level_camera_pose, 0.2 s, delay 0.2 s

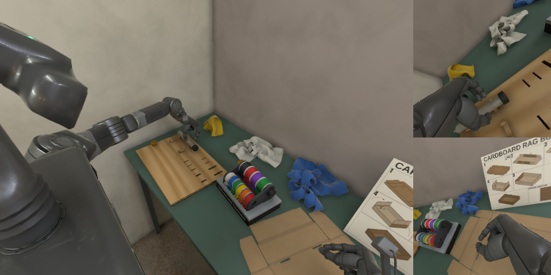R 287 563 264, -52 62 59, 84 26 47, 0, tips 16 38 123, 16 57 124, 6 44 73, -10 40 65, -21 39 59. L -101 667 893, -13 99 -8, -83 -15 -54, 34, tips 15 -20 124, 24 -69 125, 6 -69 125, -10 -40 65, -21 -39 59. Base. Camera 741, -2 60 80, 100 3 0
R572641316448562559584526547000t500500500i500500500m500500500r500500500l500500500 L475667473487599492417485446034t500500500i500500500m500500500r500500500l500500500 B500500500

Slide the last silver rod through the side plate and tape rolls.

R573639310448562559584526548003t500495502i500503502m500500502r500500502l501500501 L472668476481598497419482444033t500498500i500498500m500499500r500501501l500499500
